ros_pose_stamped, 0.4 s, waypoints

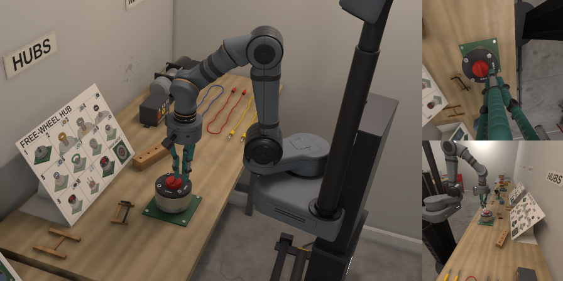R 369 208 154, 1 0 -100, -73 -68 0, 20. Base. Camera -206 1168 1013, 38 -75 -55, -87 -49 7
pose: {position: {x: 0.3690, y: 0.2083, z: 0.1542}, orientation: {x: 0.916, y: -0.401, z: 0.003, w: 0.000}}
gripper: {position: 0.0197}
base: {forward: 0.0000, left: 0.0000, turn_left: 0.000}

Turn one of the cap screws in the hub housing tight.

pose: {position: {x: 0.3750, y: 0.1768, z: 0.1534}, orientation: {x: 1.000, y: 0.000, z: 0.002, w: 0.003}}
base: {forward: 0.0000, left: 0.0002, turn_left: 0.000}
